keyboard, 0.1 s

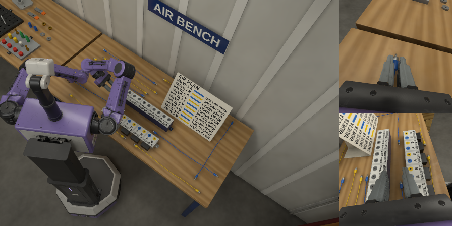R -194 1442 930, 71 57 -40, -49 0 -87, 30. L -567 1618 1141, -71 58 41, 50 0 87, 13. Base. Camera 1657, 9 87 48, 99 -11 0

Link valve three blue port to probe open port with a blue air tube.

R> f1 L> a6 w3 x13
